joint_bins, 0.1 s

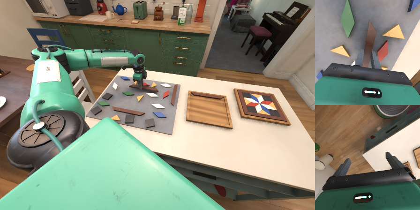R joints -6 119 13 111 119 -84 25, 458 -459 309, 0 0 -100, 0 100 0, 110. L joints 87 74 -100 94 88 -77 -46, 547 524 44, 0 0 -100, 91 40 0, 22. Torso joints 642. Base. Head 38 49. Camera 116 48 579, 51 40 -76, 61 -79 0

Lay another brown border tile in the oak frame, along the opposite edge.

128 128 128 128 128 129 128 255 135 126 124 133 129 126 135 1 129 128 128 128 128 128
